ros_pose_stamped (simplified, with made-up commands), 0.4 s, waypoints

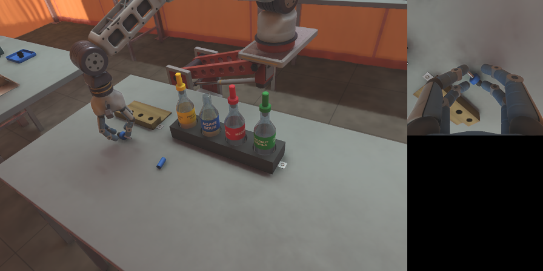R 149 -740 49, -1 0 -100, -50 -86 0, 21, tips 18 -19 147, 18 19 147, -18 20 147, -18 -19 146. Base. Camera 826 -1050 582, -53 53 -66, 77 62 -13
pose: {position: {x: 0.1490, y: -0.7401, z: 0.0492}, orientation: {x: 0.966, y: -0.260, z: -0.002, w: 0.001}}
gripper: {position: 0.0215}
thumb: {thumb_x: 0.0184, thumb_y: -0.0188, thumb_z: 0.1466}
index: {index_x: 0.0184, index_y: 0.0187, index_z: 0.1465}
middle: {middle_x: -0.0184, middle_y: 0.0196, middle_z: 0.1468}
ring: {ring_x: -0.0184, ring_y: -0.0188, ring_z: 0.1464}
base: {forward: 0.0000, left: 0.0000, turn_left: 0.000}

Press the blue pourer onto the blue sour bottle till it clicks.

pose: {position: {x: 0.1555, y: -0.7323, z: 0.0512}, orientation: {x: 0.993, y: -0.116, z: -0.002, w: 0.002}}
gripper: {position: 0.0219}
thumb: {thumb_x: 0.0184, thumb_y: -0.0186, thumb_z: 0.1467}
index: {index_x: 0.0184, index_y: 0.0190, index_z: 0.1467}
middle: {middle_x: -0.0184, middle_y: 0.0198, middle_z: 0.1452}
ring: {ring_x: -0.0184, ring_y: -0.0192, ring_z: 0.1464}
